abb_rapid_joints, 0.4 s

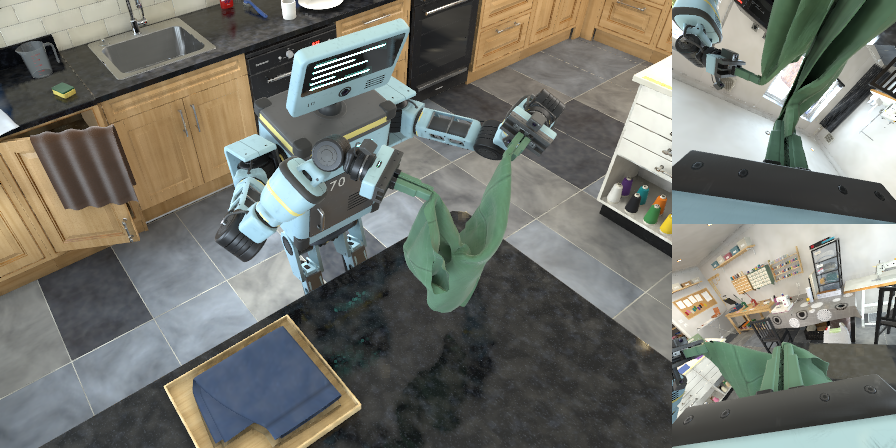R joints 112 38 -53 93 -111 64 -144, 568 -146 1504, 83 50 -22, 48 -86 -15, 3. L joints 96 24 -31 71 -74 62 -4, 579 98 1493, 33 -94 -1, 87 31 -39, 3. Torso joints 511. Base. Camera 1164 -764 2229, -60 40 -69, 59 81 -4
T_ROB_R: MoveAbsJ [112.1,37.7,-53.1,92.7,-110.5,64.2,-144.5], vmax, fine, tool0;
T_ROB_R: g_MoveTo 2.8;
T_ROB_L: MoveAbsJ [96.3,24.2,-31.3,70.9,-73.7,61.9,-4.3], vmax, fine, tool0;
T_ROB_L: g_MoveTo 2.9;
Set_torso [511.1];
Set_base [0.0,0.0,0.0];

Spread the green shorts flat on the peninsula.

T_ROB_R: MoveAbsJ [107.1,43.5,-55.0,101.0,-111.6,65.2,-143.8], vmax, fine, tool0;
T_ROB_R: g_MoveTo 1.5;
T_ROB_L: MoveAbsJ [108.1,22.5,-36.4,64.0,-78.2,68.5,-6.0], vmax, fine, tool0;
T_ROB_L: g_MoveTo 0.3;
Set_base [-0.1,0.0,0.0];
